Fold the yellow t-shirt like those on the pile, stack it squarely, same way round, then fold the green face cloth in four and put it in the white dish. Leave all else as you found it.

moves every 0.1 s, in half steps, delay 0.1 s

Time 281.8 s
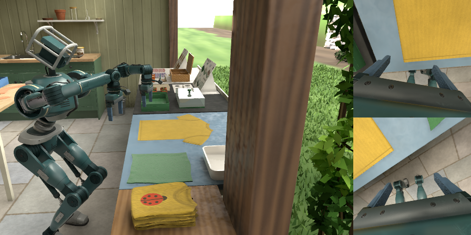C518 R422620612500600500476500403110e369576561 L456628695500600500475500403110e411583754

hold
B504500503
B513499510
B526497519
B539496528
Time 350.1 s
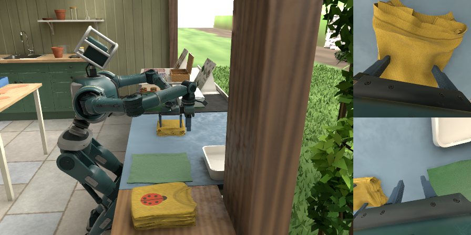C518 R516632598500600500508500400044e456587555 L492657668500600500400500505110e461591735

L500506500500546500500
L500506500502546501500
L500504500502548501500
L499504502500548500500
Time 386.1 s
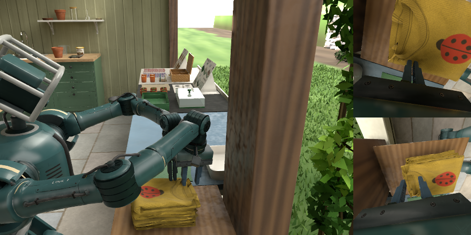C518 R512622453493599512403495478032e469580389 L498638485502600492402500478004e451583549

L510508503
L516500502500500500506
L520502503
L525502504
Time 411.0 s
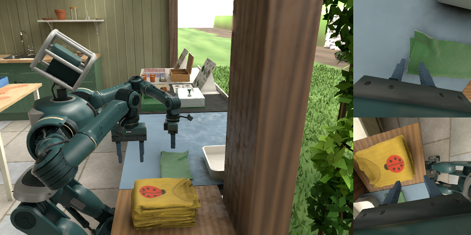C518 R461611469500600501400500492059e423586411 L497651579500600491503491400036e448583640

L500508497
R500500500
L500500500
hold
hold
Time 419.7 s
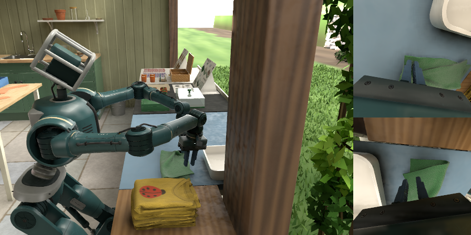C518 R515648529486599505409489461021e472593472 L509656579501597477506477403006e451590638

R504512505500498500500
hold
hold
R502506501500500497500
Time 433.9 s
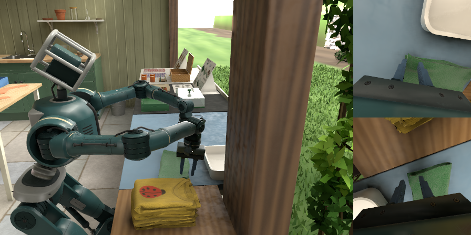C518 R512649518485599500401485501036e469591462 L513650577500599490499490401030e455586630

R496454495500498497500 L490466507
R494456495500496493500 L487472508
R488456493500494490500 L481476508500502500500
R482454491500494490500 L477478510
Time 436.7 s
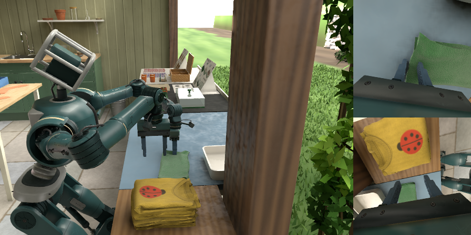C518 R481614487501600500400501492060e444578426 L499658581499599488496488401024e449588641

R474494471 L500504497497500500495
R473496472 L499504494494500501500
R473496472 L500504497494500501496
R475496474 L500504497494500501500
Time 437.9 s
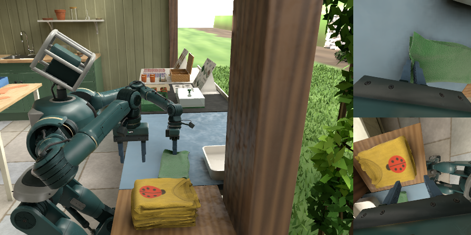C518 R463611470500600500400500492060e425585412 L499658579499598478496478402009e448590643

R478500483
R487500490
R495500496
hold
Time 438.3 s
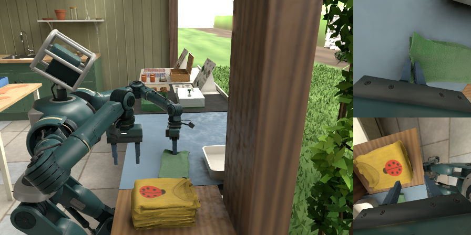C518 R460611468500600500400500492060e422586410 L499658579499598478496478403009e448590643

hold
L498488493502500501500
L498470486503498500500
L499460482506498499495
L499458482
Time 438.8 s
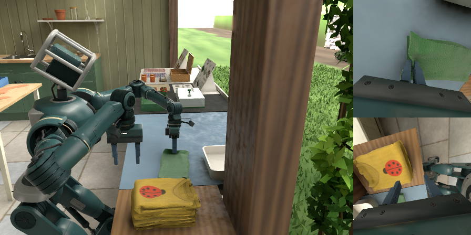C518 R460611468500600500400500492060e422586410 L499654577499598480496480402007e448589642

L500458480504500501500
L500460477507500500500e508468476
L499462474507500500500
L498464473507498500500
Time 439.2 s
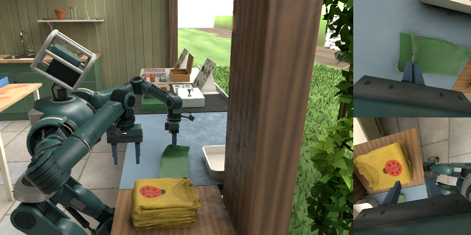C518 R460611468500600500400500492060e422586411 L499645571499599485497485401003e450582636

L498468473507498500500
L500468470507498500500
L500472467508500499500
L498474466508500499500
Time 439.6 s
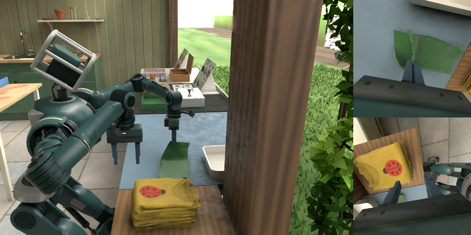C518 R460611468500600500400500492060e422586411 L498638566499599489498489401003e452579631

L499476464508498499500
L500480467509498502500
L500488480
L500496493
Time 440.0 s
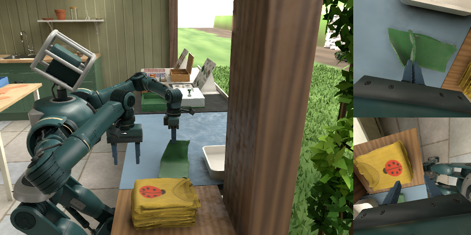C518 R460611468500600500400500492060e422586411 L498634558499600495498495400003e455575623

L500500500
hold
L500502500501500498500
hold
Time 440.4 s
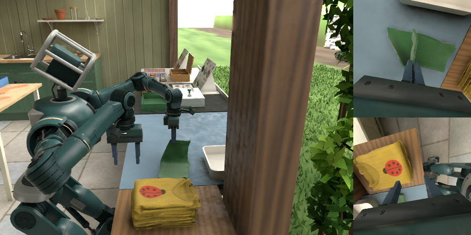C518 R460611468500600500400500492060e422586411 L498633558499600495498495400003e455575622

L500500500
hold
hold
hold
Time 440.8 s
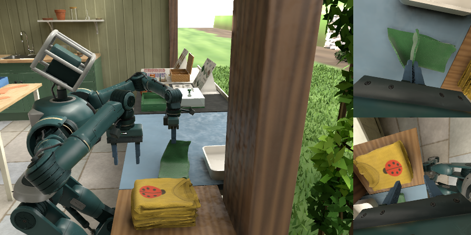C518 R460611468500600500400500492060e422586411 L498634558499600496498496400003e455574622

L500508517497500500500
L502514534493500500500
L502520541490502500500e486514545
L501522536492502501500e484512541
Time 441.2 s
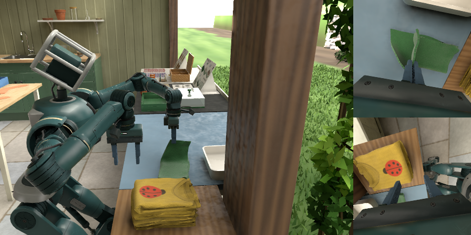C518 R460611468500600500400500492060e422586410 L498636563500600492498492400003e454576626

L499528534492502501500e487518538
L502530534492500501500
L502532534493500500500
L501534528493502500500
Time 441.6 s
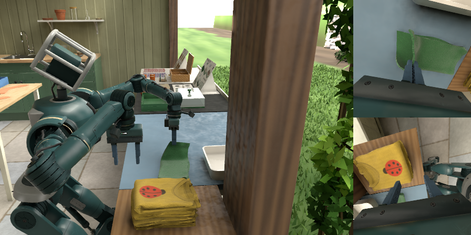C518 R460611468500600500400500492060e422586410 L499642570499599486497486401003e451580634

L501534526494502501500
L500534523494500501500
L502532521496500499500
L502530517496500499500
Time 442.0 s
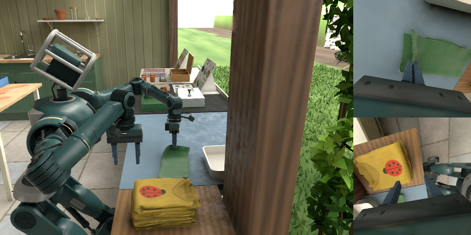C518 R460611468500600500400500492060e422586410 L499650576499598481497481402003e448586641

L502528514
L502526511
L500520510
L500514510500502500511
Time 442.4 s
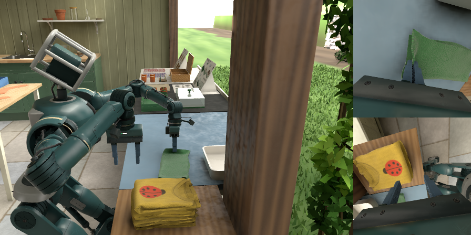C518 R460611468500600500400500492060e422586410 L499655579499598480497480402003e448589643

L498508509
L500502510500500500520e498496503
L500496510e494488505
L502494511500500500519e492492507
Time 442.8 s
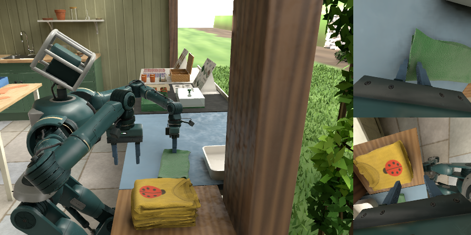C518 R460611468500600500400500492060e422586410 L499656581499598480496480402028e447588644

L500492513503500500500e498498503
L499490514507500500517e500494500
L499486512508500499500e500486497
L501482506508500499500
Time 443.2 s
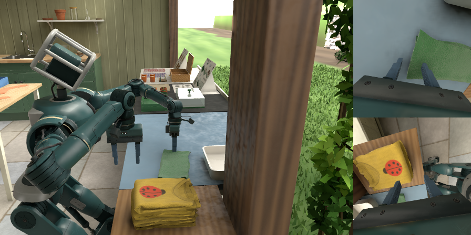C518 R460611468500600500400500492060e422586410 L499654584499599484496484401054e446587644

L500478500507500500500
L500474497507500500500
L499472492506500499500
L500468487506500499500
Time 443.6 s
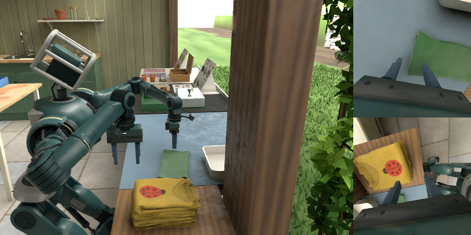C518 R460611468500600500400500492060e422586410 L499649584499599489496489401054e447584643

L502466484506500499500
L502468481504500501500
L501480486504500501500
hold
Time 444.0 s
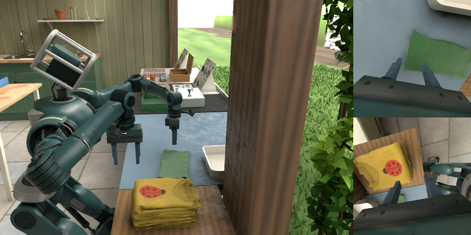C518 R460611468500600500400500492060e422586410 L499642580499600493496493400054e448580638

L500500500500500500500
hold
L500502500
L503516500
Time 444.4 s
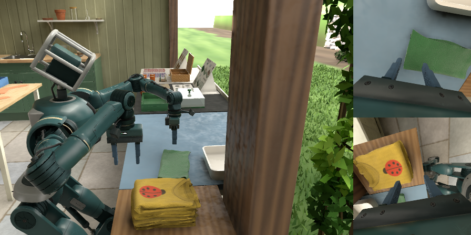C518 R460611468500600500400500492060e422586410 L499642580499600493496493400054e448580638

L504532501
L504540501500502500500
L503538500
L503538500e504512498
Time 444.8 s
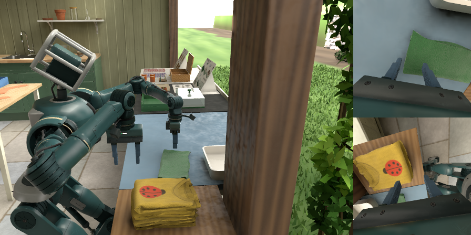C518 R460611468500600500400500492060e422586410 L500649580499600493495493400054e449583638

L504538501e504512498
L504538501498502499500e503514500
L502536501
L502522501
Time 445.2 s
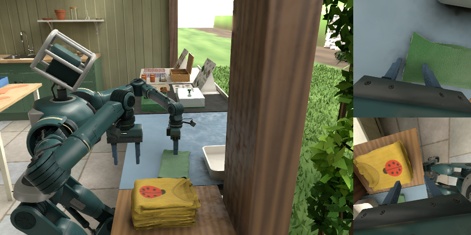C518 R460611468500600500400500492060e422586410 L500658580500600492494492400054e450587638

L500506500500500500496
L501502498
L501504496499500502494
hold
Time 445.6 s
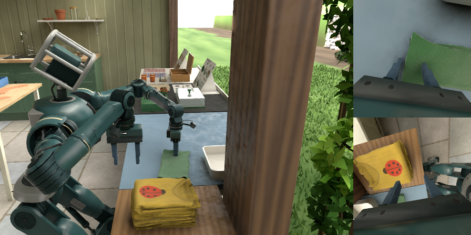C518 R460611468500600500400500492060e422586411 L501659580499600492494492401046e451587637

L498502496499500502495
L499502494
L499504494498500499496
L499502494497500500500
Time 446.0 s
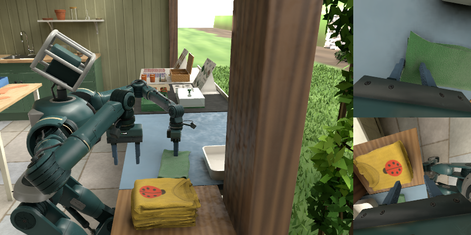C518 R460611468500600500400500492060e422586411 L501659579499600490494490401037e451588637

L498502496497500500496
L499504494497500500500
L499504494497500500495
L499502494497500500500
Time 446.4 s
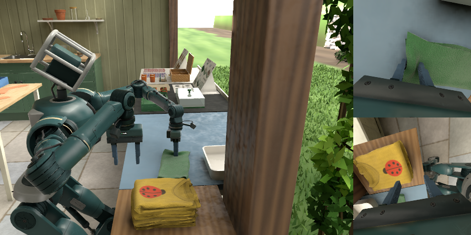C518 R460611468500600500400500492060e422586411 L501659578499599488494488401029e451588638

L500502497497500500496
L499502494496500502500
L498504496496500502496
L499504494494500501500
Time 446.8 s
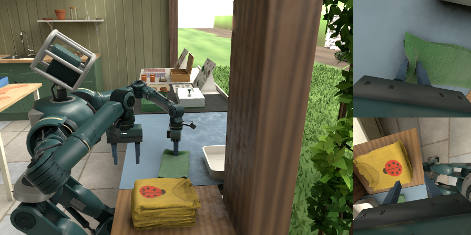C518 R460611468500600500400500492060e422586411 L500659577499599485494485401020e451589638

L498502496494500501495
L499502494493500500500
L498504496492500501496
L498504496489500502500
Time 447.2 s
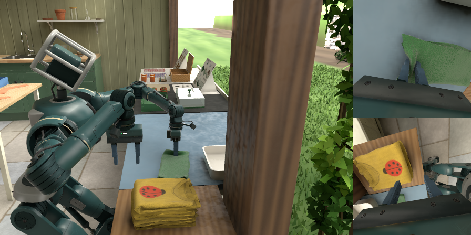C518 R460611468500600500400500492060e422586411 L500659576499598480494479402013e450590640

L501502496489500502500
hold
L500504497
hold
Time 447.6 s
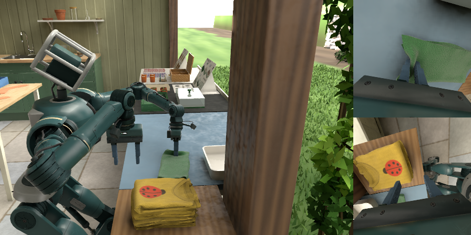C518 R460611468500600500400500492060e422586411 L501659575498597475494475403013e449592641

L498502499500500500494
L498502499500500500494
L498502499500500500495
L500504500500500500495
L500504500
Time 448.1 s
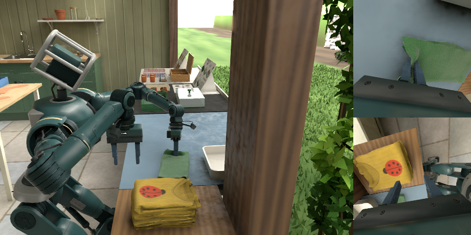C518 R460611468500600500400500492060e422586411 L500658575498597475494474403008e449592641

hold
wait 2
L498488493502500501500
L498472489504500501500
L498462483507498500500
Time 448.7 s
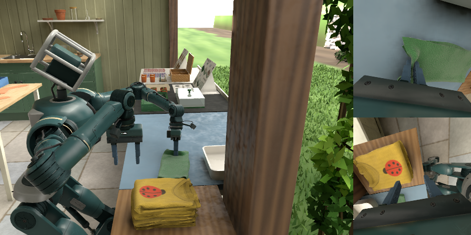C518 R460611468500600500400500492060e422586411 L500657575498597475494475403008e449591641

L498460483507498500500
L499462482506500499500e507468480
L500464480507500500500e510472477
L500466477507498500500e510474473
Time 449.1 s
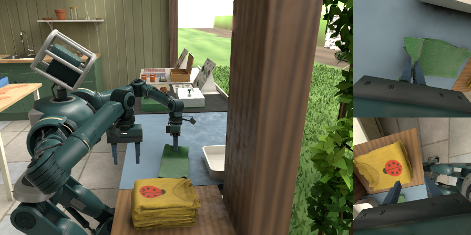C518 R460611468500600500400500492060e422586410 L500648571498598480495480402007e451584636

L498468476510498500500e510474470
L498470473510498500500
L498472473510498500500
L499484484
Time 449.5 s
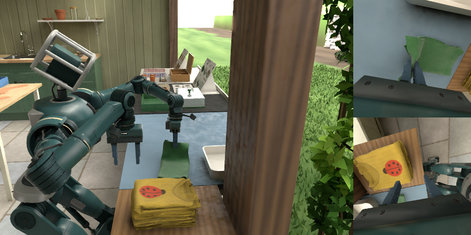C518 R460611468500600500400500492060e422586411 L500642566498599486496486401007e453581631

L499494494503500500500
hold
hold
hold
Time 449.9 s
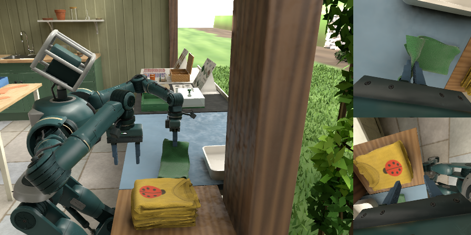C518 R460611468500600500400500492060e422586411 L500640563499599488496488401007e454579628

hold
L501498498
L500490487506498499500
L499482474510498500500
L498480469513498500500
L497482468513498500500
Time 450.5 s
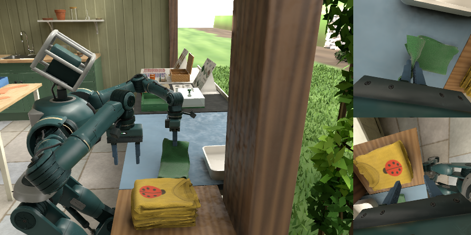C518 R460611468500600500400500492060e422586411 L500638561499600492497492400007e455577625

L497486468513498500500
L498488466513498500500
L499492464511498498500
L498496466511498498500
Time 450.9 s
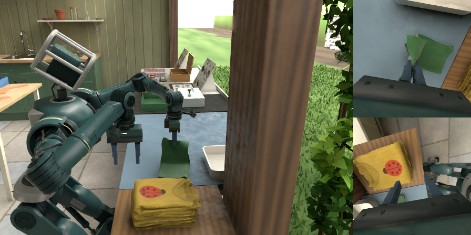C518 R460611468500600500400500492060e422586411 L499635553499600501498501400007e457574614

L498500466513498500500
L498502466513498500500
L498506466513498500500e504494445
L497510468513498500500
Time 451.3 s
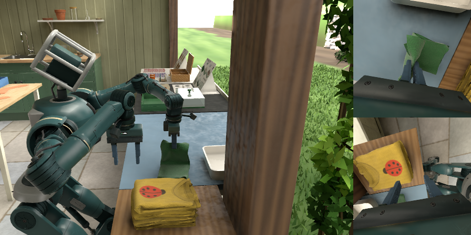C518 R460611468500600500400500492060e422586411 L499634545499599511500511401007e459573601

L498512469513498500500
L498516469510498500500
L500518470510498500500
L499522472511498498500
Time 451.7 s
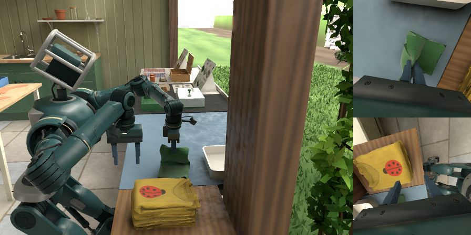C518 R460611468500600500400500492060e422586410 L498637539499598518501518402007e459574592

L498524473511500498500
L498524476508500499500
L501514486
L501504496
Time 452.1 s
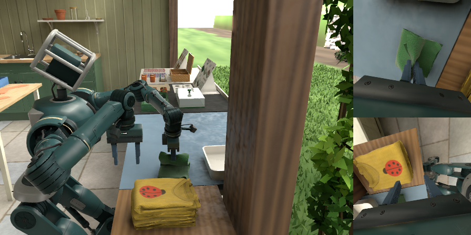C518 R460611468500600500400500492060e422586410 L498642533499597525502525403007e459578582

hold
L499500502502500501500
L500500500
hold
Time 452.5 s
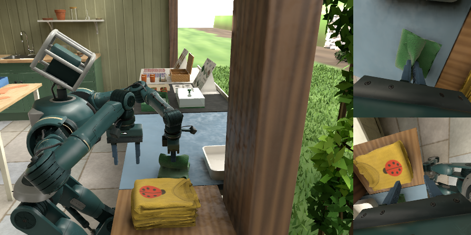C518 R460611468500600500400500492060e422586410 L498642533499596526502526404007e459578581

L498502499
L499510492506498499500
L500520483510498500500
L500526480513498500500
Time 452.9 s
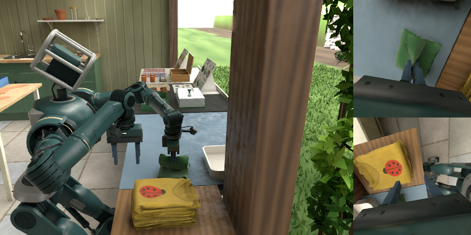C518 R460611468500600500400500492060e422586410 L498644531499596529503529404007e459581577

L499526484513498500500
L500524487510500500500
L500524487507500500500
L500524490507500500500
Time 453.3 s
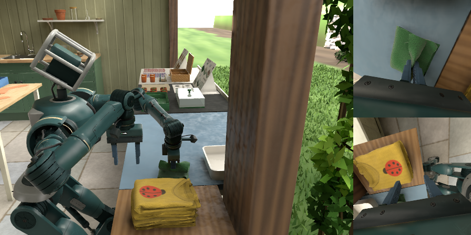C518 R460611468500600500400500492060e422586410 L498649528498593536503536407007e458585570

L500522493506500499500e497528480
L500512497e503522492
L498504499
hold
